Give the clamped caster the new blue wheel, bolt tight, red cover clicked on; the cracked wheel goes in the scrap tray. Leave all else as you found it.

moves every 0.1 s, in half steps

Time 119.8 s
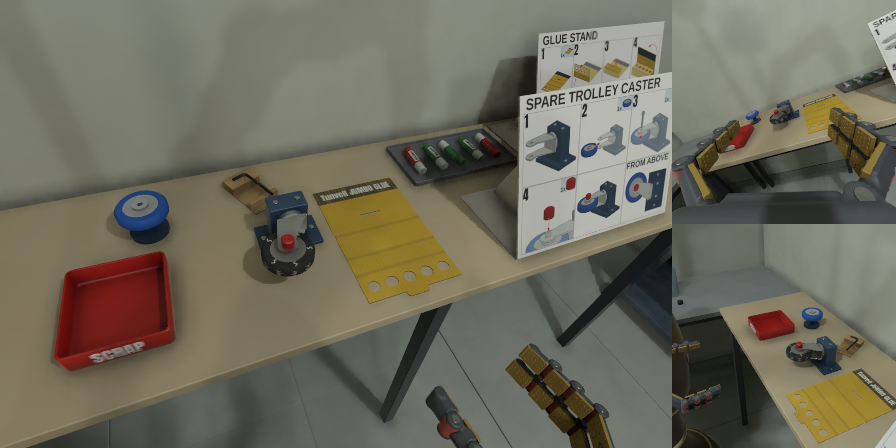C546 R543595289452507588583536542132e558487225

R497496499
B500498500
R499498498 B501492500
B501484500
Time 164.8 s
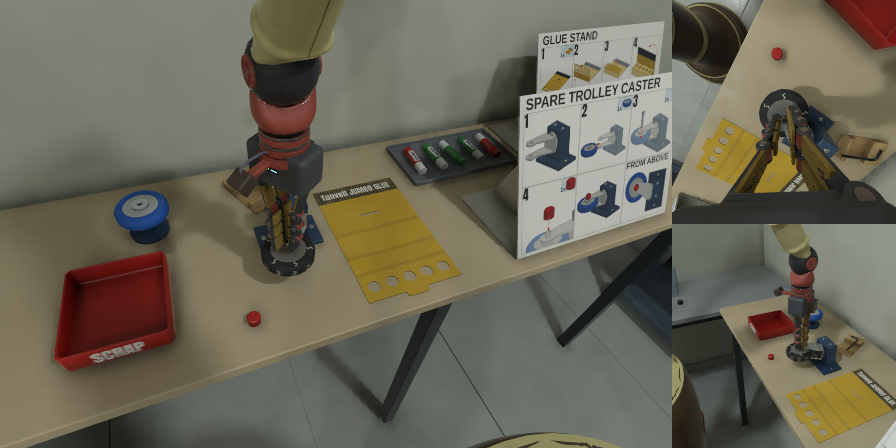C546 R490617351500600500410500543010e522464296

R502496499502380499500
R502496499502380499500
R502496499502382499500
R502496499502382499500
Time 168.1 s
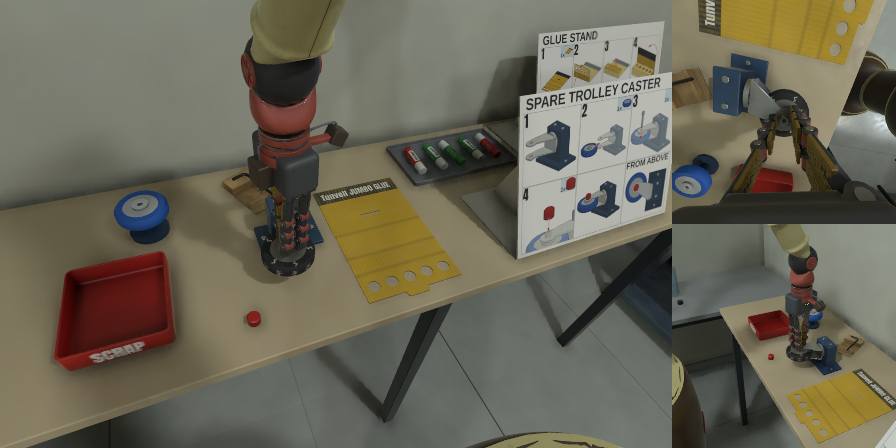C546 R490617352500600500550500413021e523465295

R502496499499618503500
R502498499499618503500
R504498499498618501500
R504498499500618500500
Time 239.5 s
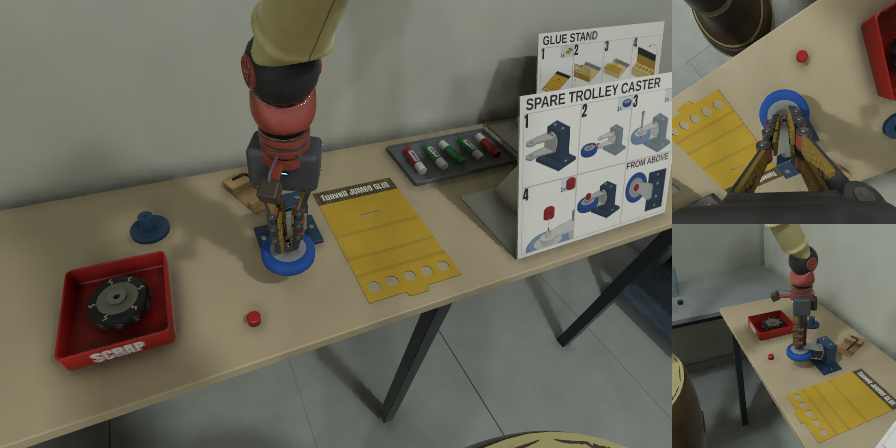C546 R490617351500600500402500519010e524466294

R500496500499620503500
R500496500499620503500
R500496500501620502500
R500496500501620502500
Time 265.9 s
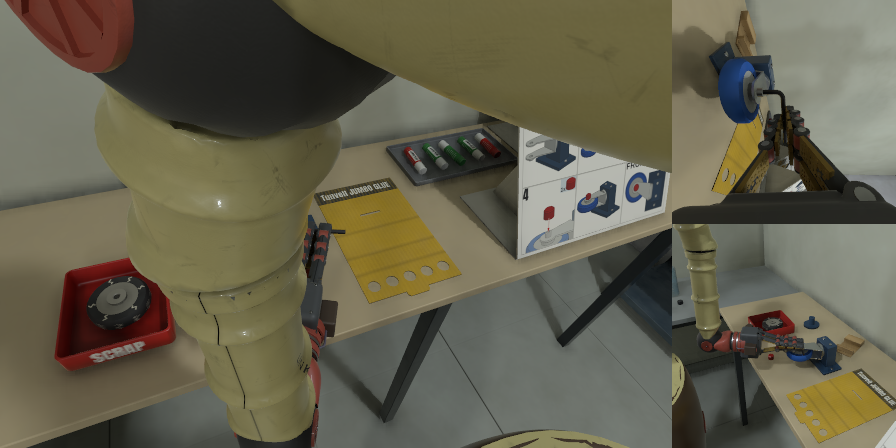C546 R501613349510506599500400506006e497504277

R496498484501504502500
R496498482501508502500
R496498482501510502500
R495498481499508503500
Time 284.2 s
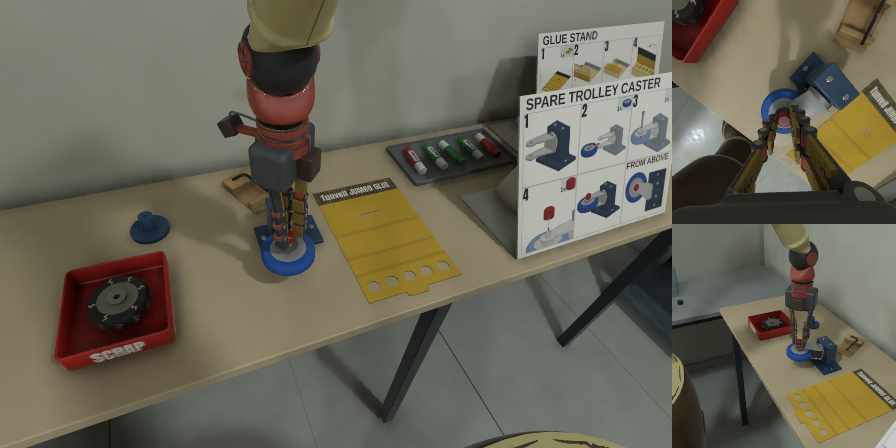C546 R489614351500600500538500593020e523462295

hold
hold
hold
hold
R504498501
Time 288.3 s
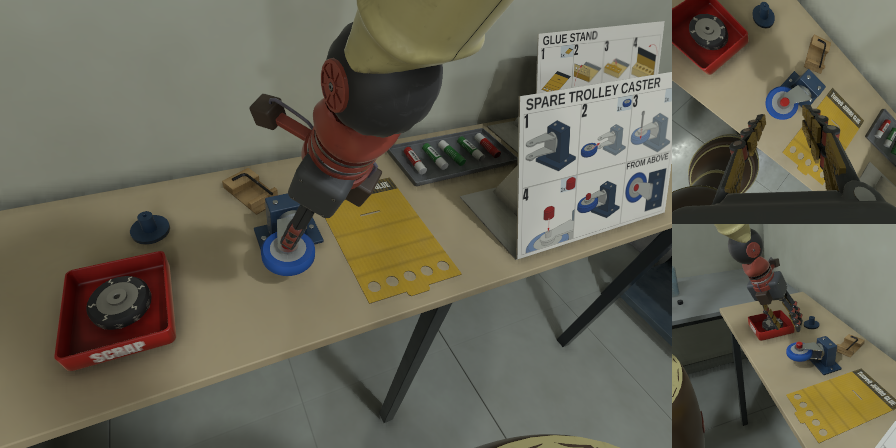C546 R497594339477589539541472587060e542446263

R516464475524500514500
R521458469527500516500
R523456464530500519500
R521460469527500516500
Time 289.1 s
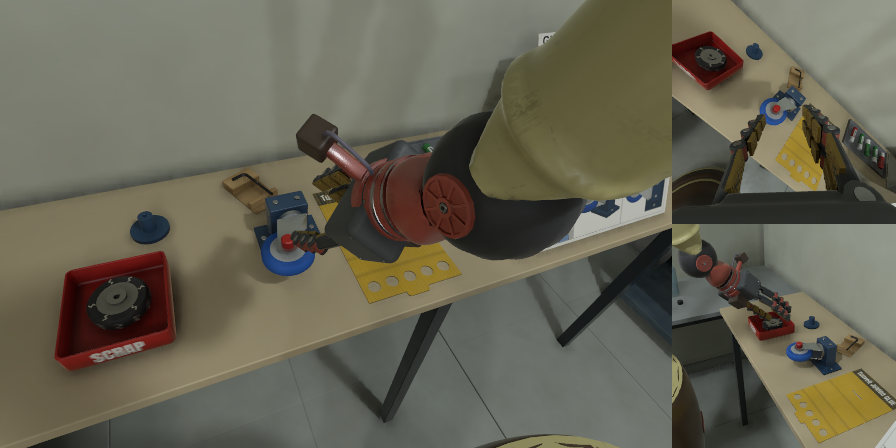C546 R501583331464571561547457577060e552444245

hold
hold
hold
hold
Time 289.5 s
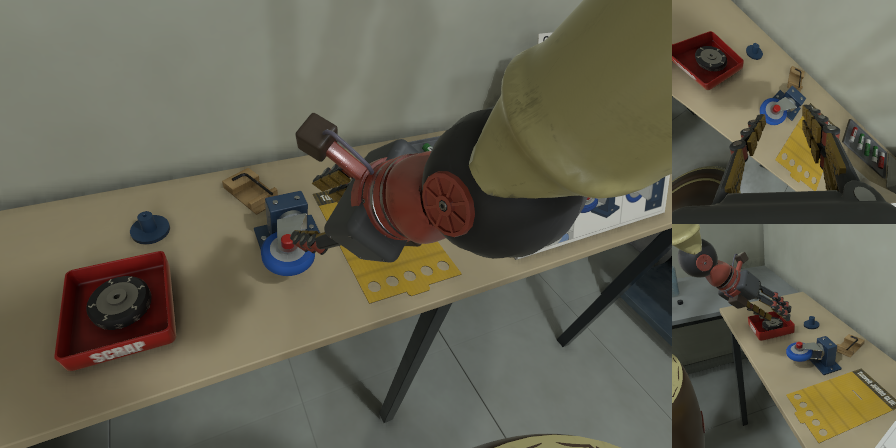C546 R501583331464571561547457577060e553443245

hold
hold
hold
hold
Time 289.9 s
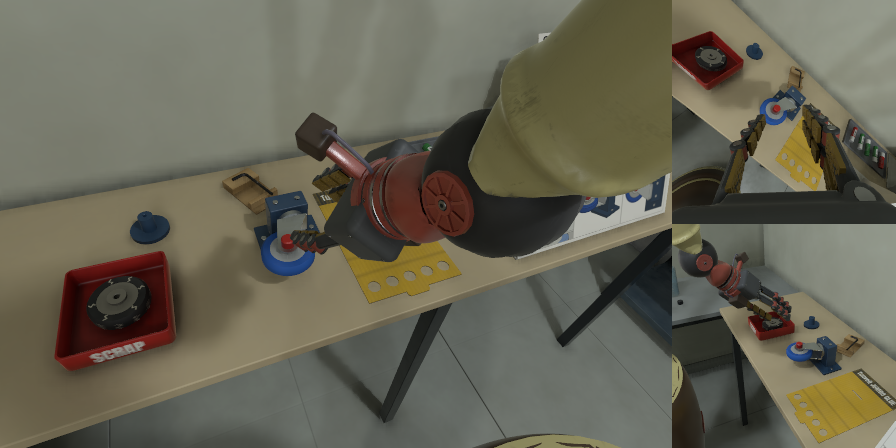C546 R501583331464571561547457577060e553443245

hold
hold
hold
hold
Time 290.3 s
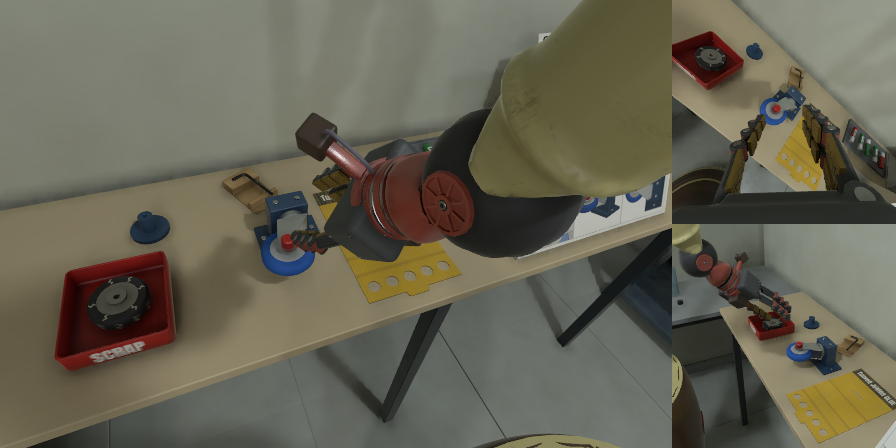C546 R501583331464571561547457577060e553443245

done
